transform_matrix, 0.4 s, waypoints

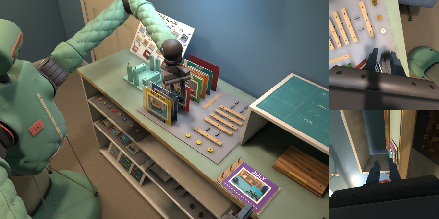R 1023 -179 857, 58 82 0, 13 -10 -99, 22. L 705 204 1008, 22 -22 -95, -87 -49 -9, 31. Base. Camera 822 -704 1758, -14 73 -67, 98 20 1
right matrix: 0.807 0.130 0.576 1.023 -0.568 -0.095 0.818 -0.179 0.162 -0.987 -0.003 0.857; gripper: 0.022
left matrix: 0.447 -0.867 0.219 0.705 -0.843 -0.491 -0.222 0.204 0.300 -0.085 -0.950 1.008; gripper: 0.031
base: 0.000 0.000 0.000

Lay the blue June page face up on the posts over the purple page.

right matrix: 0.807 0.130 0.576 1.023 -0.568 -0.096 0.818 -0.178 0.161 -0.987 -0.003 0.857
left matrix: 0.757 -0.554 0.345 0.597 -0.510 -0.832 -0.217 0.294 0.407 -0.012 -0.913 1.015
